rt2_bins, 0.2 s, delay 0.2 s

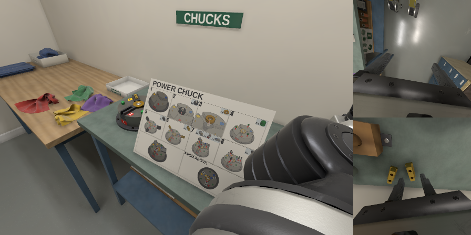R -111 -800 915, 8 -22 -97, 93 36 0, 42. L 357 188 1307, 0 0 -100, 0 100 0, 110. Base. Head -53 36. Camera 93 -70 1357, 49 -65 -58, -79 -61 0

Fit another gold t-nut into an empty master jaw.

0 127 128 120 128 128 128 169 128 128 128 128 128 128 0 128 128 128 128 128
